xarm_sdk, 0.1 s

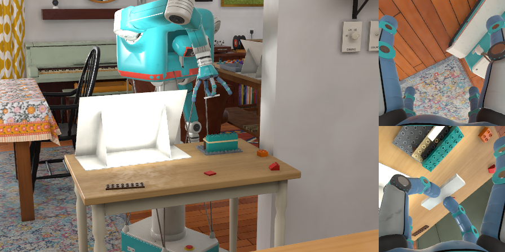R 323 -78 965, 30 -3 -95, 82 -51 28, 11, tips 0 -12 111, 79 0 120, 0 12 111, -79 0 120. L -131 349 475, 7 -3 -100, 97 -22 7, 126, tips 0 73 123, 73 0 123, 0 -73 123, -73 0 123. Base. Camera 1621 -1724 1339, -64 74 -23, 76 65 0
right.set_servo_cartesian([322.7, -77.7, 965.2, 163.7, -7.2, 60.3])
right.set_gripper_position(71)
right.move_thumb(0.0, -12.1, 110.8)
right.move_index(79.4, 0.0, 119.9)
right.move_middle(0.0, 11.9, 111.3)
right.move_ring(-78.9, 0.0, 119.8)
left.set_servo_cartesian([-130.8, 349.1, 475.3, 175.8, 0.9, 77.1])
left.set_gripper_position(850)
left.move_thumb(0.0, 72.7, 123.1)
left.move_index(72.8, 0.0, 123.1)
left.move_middle(0.0, -72.8, 123.1)
left.move_ring(-72.8, 0.0, 123.1)
base.move(0.0, 0.0, 0.0)

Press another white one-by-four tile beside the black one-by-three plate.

right.set_servo_cartesian([320.2, -77.8, 919.0, 163.6, -7.3, 60.4])
right.set_gripper_position(0)
right.move_thumb(0.0, -8.8, 108.4)
right.move_index(80.2, 0.0, 119.8)
right.move_middle(0.0, 6.0, 107.5)
right.move_ring(-79.0, 0.0, 119.8)
left.set_servo_cartesian([-131.2, 349.0, 475.2, 175.7, 0.9, 77.1])
base.move(-0.8, 0.0, 0.0)
